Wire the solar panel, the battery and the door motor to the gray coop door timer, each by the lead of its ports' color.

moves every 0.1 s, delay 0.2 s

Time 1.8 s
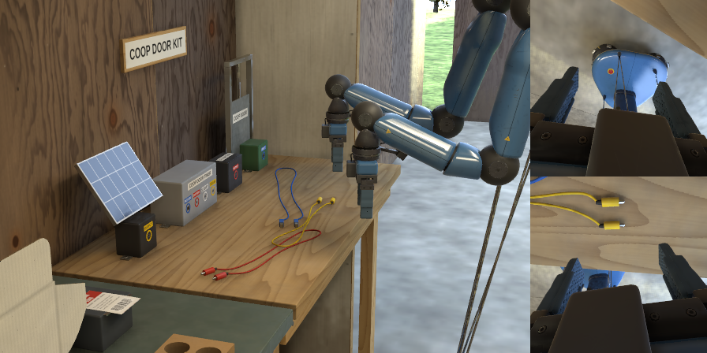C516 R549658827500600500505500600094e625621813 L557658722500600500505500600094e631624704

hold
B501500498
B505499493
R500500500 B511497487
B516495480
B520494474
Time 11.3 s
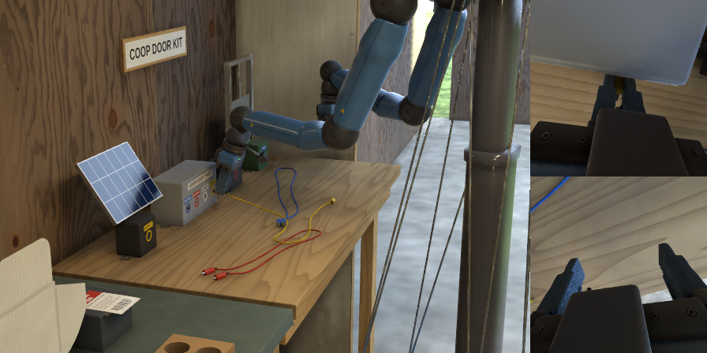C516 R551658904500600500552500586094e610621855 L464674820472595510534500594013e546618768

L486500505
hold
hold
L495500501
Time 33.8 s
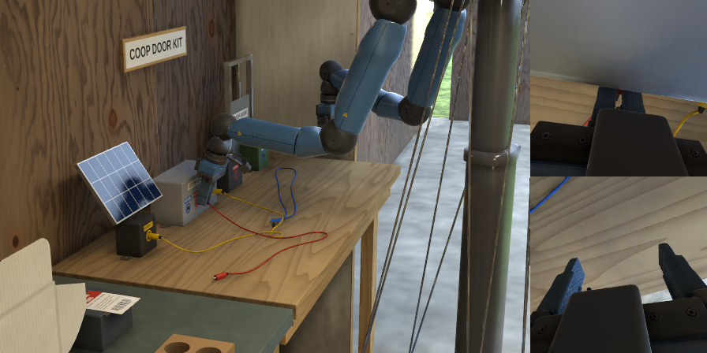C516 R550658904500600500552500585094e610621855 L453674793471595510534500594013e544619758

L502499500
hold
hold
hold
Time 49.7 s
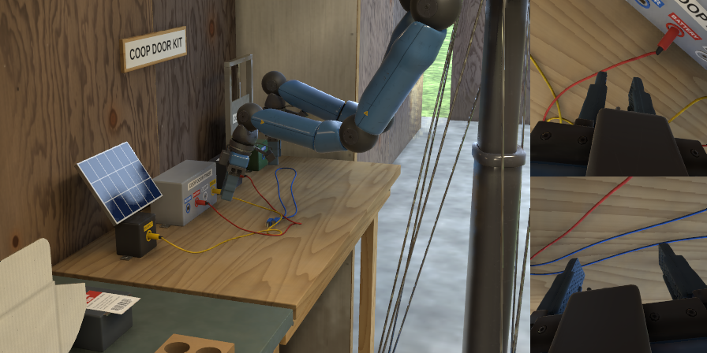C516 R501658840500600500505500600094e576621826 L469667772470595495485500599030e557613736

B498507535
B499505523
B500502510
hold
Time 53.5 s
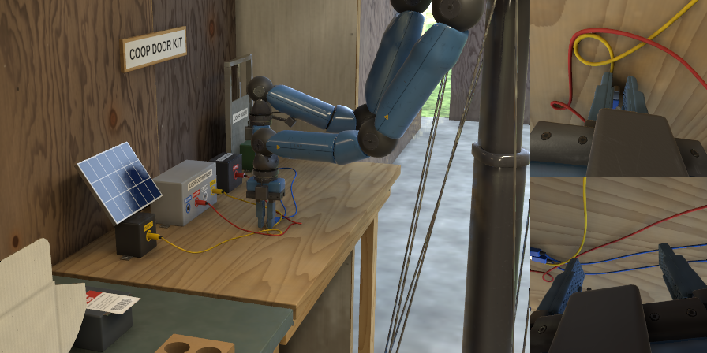C516 R494658822500600500493500600094e570621817 L497684770500600500404500529017e565613730

hold
hold
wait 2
L500489500500501500500
L499477500501502501500
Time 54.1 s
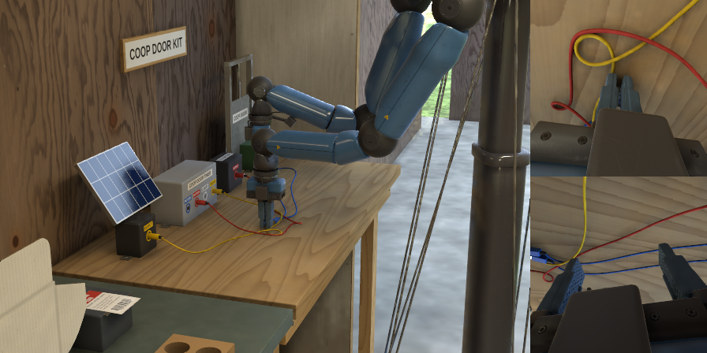C516 R494658822500600500493500600094e570621817 L497684770500600500404500529007e565613730

L498472501504508504500
L496472502508514507500
L495479502511518510500
R501499498499500500460 L495488502512520511500
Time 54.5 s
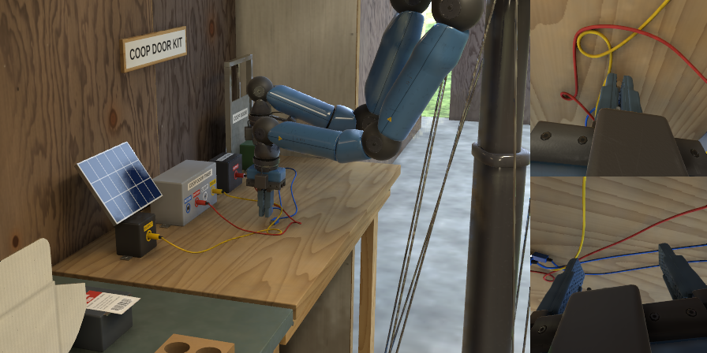C516 R494658822500600500493500600094e570621817 L496673771495600507409492540007e569616727

R502499490495500501460 L495492502513521511500
R504499480489500503460 L495491503513521511500
R507498468481500505500 L495491503513521512500
R509496459476501506500 L496491503513521512500
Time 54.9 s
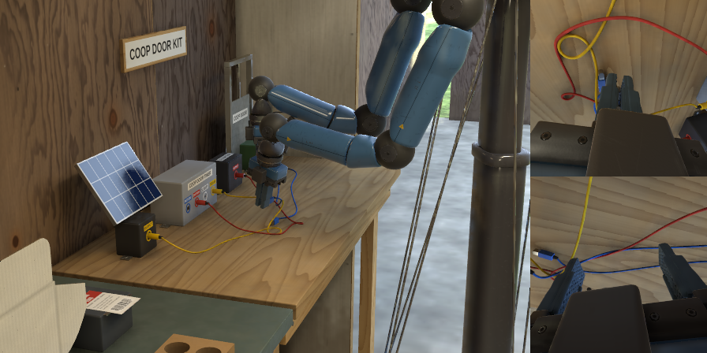C516 R495657816497599488493512599092e572622817 L493668772483593533432465564007e575620721

R510495455474501506460 L497491503512521512500
R510495453473500506462 L497490503512522512500
R509494453472500506500 L497490503513522511500
R509494456473500506500 L497491502512520510500
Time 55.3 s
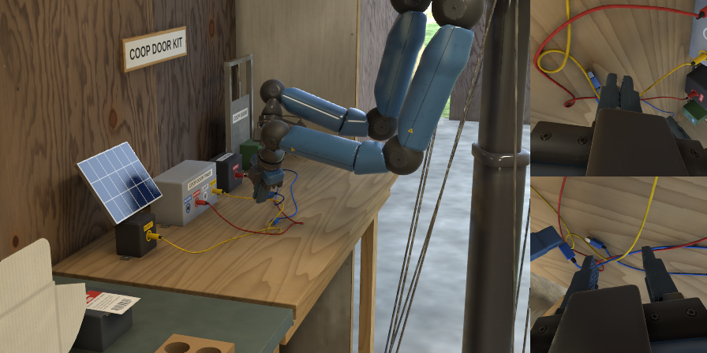C516 R499656798489589456491544590054e582624816 L492664773481583553459445573007e578621716

R507494466479501505500 L498492502510516509500
R505495476485501504500 L499494501507512507500
R503497487491500502500
L500499501501502501500
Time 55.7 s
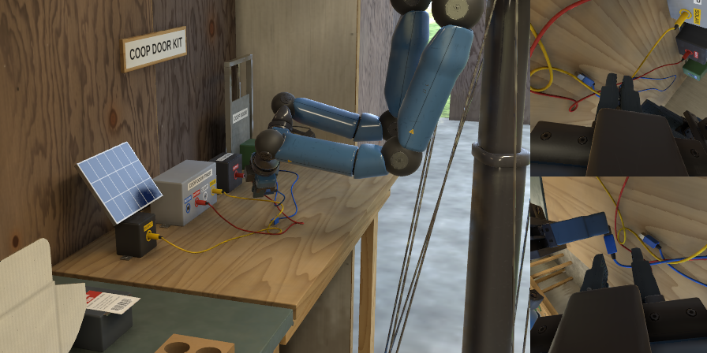C516 R501653783482570430488569572032e591625816 L491661774486571569486430570007e577621714

hold
L500500500
R500501499
R499504495
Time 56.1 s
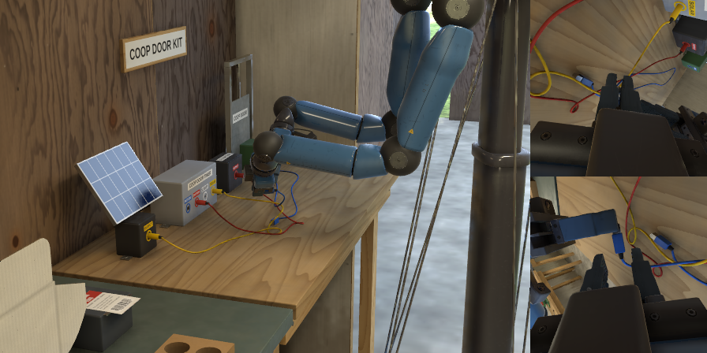C516 R502653782482567428487571570032e591625816 L491661774487571570488429569007e576621714

R498508491
R497510489500500501500
R497512488
R497511488
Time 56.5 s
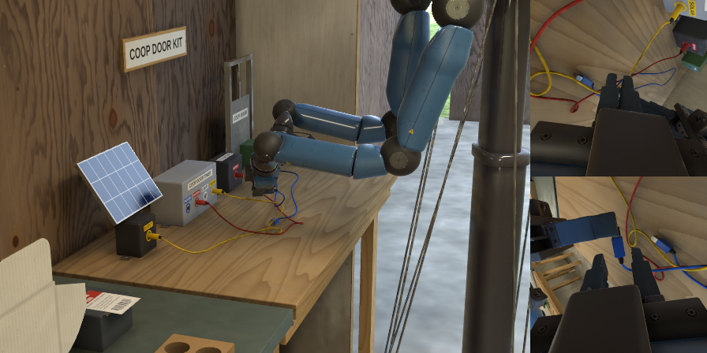C516 R501656779482567428487571570032e591625815 L491661774487571570487429569007e577621714

R498509490
R499505495
hold
hold
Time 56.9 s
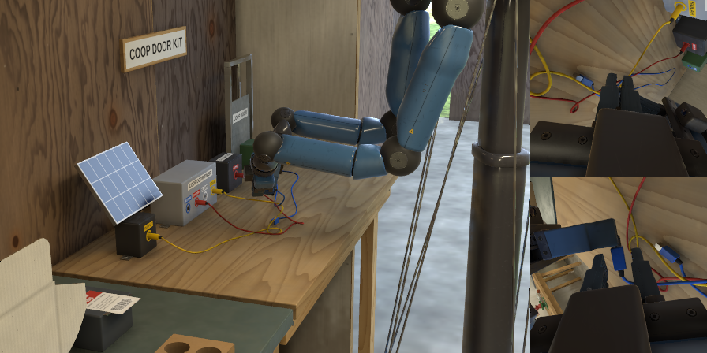C516 R500660775482567428487571570032e590625815 L491661774487571570487429569007e577621714

R500499500500500500468
hold
hold
R500500500
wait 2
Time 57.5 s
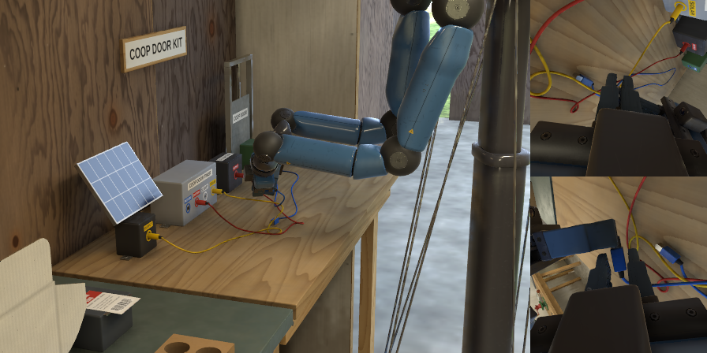C516 R500660775482567428487571570014e590625815 L491661774487571570487429569007e577621714

hold
hold
L500500500500500500523
hold
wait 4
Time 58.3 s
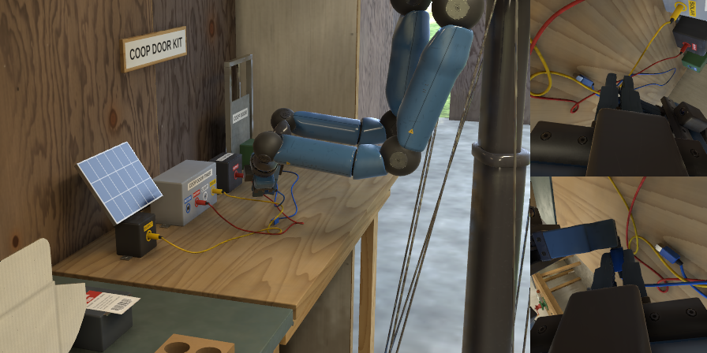C516 R500660775482567428487571570014e590625815 L491661774487571570487429569022e576621714

hold
hold
L501496496
L503489489
R497501501503502500500 L504487480495499500500
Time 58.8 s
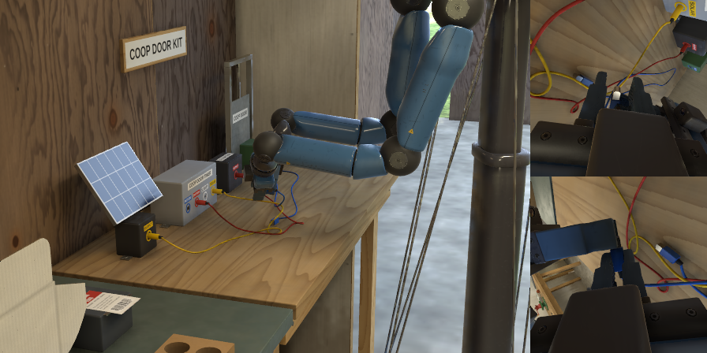C516 R500660775482567428487571570014e590625815 L491660773487571570487429570030e577621714

R490502503507504500500 L506489471487498502500
R482504505511507499500 L507496469481498503500
R474506507516511499500 L506506474477497504500
R469507510520513499500 L504512478475496504500
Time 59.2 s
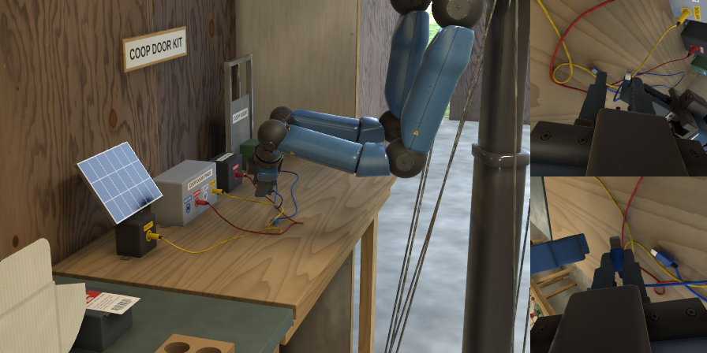C516 R495662776478574436492564577014e588625815 L494656762483581556487442580030e580622712

R467507511521513499500 L504514478474496504500
R467507511521513498500 L504512477474496504500
R468506512522513498500 L504511477475497504500
R469505512522513499500 L504509480478497504500
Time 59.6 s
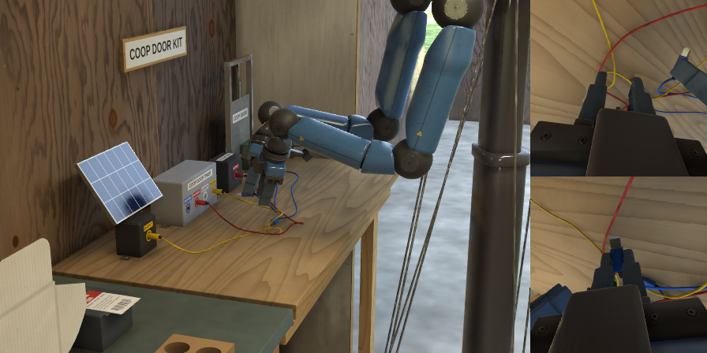C516 R481665781471590467510537592014e576623812 L495661752475595520485475596030e584623714

R469505511521513499500 L503507485483497503500
R473503510518512499500 L502504491490498502500
R480501508514509500500 L501501496
R489501505509505500500 L500500499499500500500
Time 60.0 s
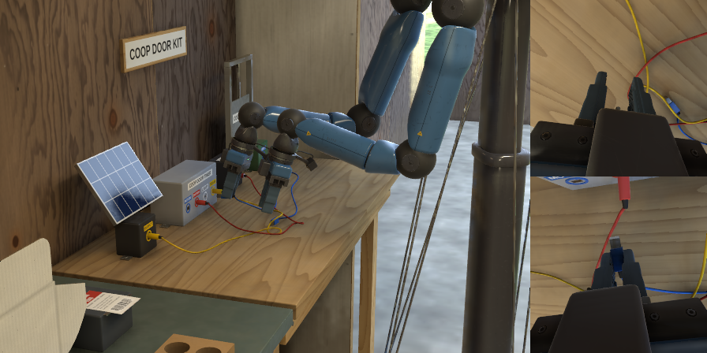C516 R468667786470596502529507595014e562618805 L496664745470595495482499598030e586623716

R496500502
hold
hold
hold
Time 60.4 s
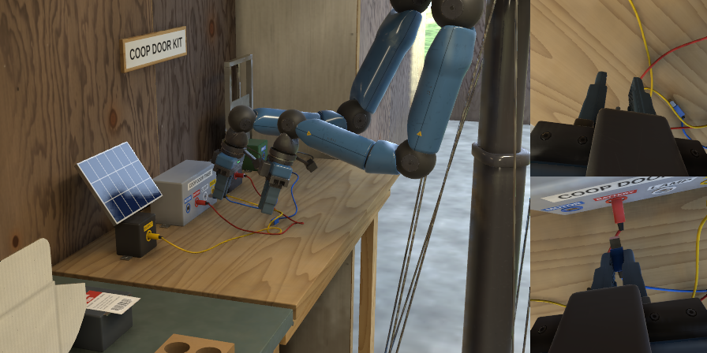C516 R465667787471595511533500594014e558616803 L496664745470595494482500598030e586623716

hold
R495503490
R489507481
R484510478
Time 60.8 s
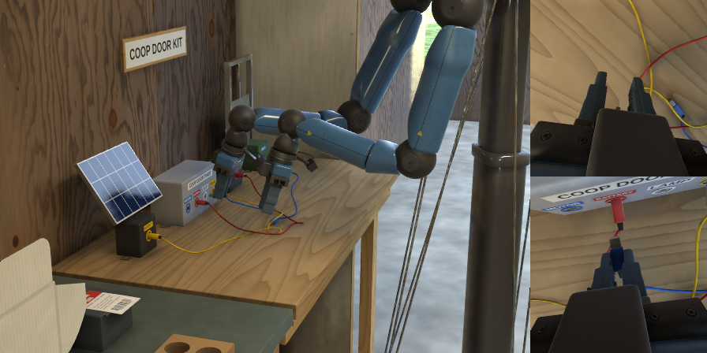C516 R464668785471595511533500594014e557615803 L496664745470595494482500598030e586623716

R481512479
R481511488
R482508497
R485504503
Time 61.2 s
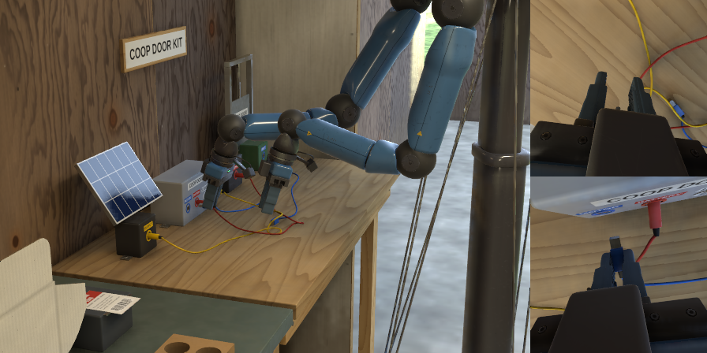C516 R456673777471595511533499594014e548609798 L496664745470595494482500598030e586623716

R488500504
R491499504
R492499503
R491499503
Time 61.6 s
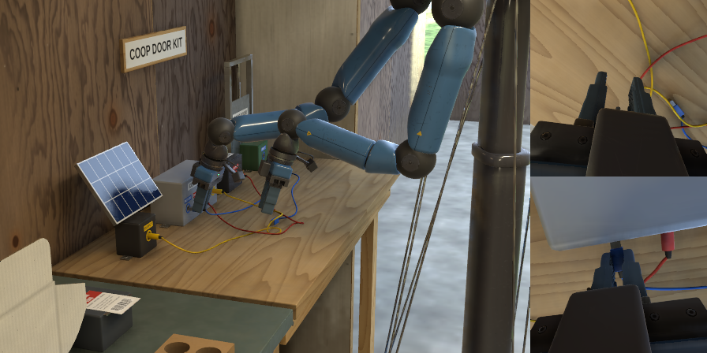C516 R450674779471595511533500594014e542605797 L496664745470595494482500598030e586623716

R490500503
R489500504 L500500500
R488500504
R490500503
